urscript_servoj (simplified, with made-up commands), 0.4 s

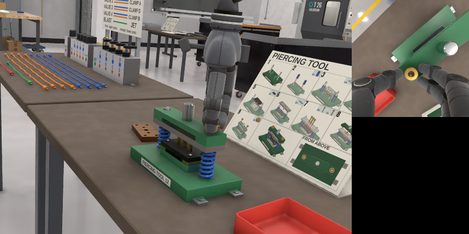R joints 120 43 -122 95 -78 21 83, 814 -350 153, 0 1 -100, 57 82 1, 31, tips 0 -28 176, 15 26 178, -15 26 178. Torso joints 674. Base. Camera 427 -1002 360, 41 87 -27, 91 -40 10
servoj([2.0972, 0.7430, -2.1254, 1.6543, -1.3540, 0.3610, 1.4483])
rq_move(202)
set_thumb([0.000, -0.028, 0.176])
set_index([0.015, 0.026, 0.178])
set_middle([-0.015, 0.026, 0.178])
set_torso([0.674])
set_base([0.000, 0.000, 0.0000])

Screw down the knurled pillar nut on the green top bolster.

servoj([2.1425, 0.7194, -2.2073, 1.6578, -1.2913, 0.3961, 0.6489])
set_index([0.015, 0.025, 0.178])
set_middle([-0.015, 0.025, 0.178])
set_base([0.000, 0.000, 0.0002])
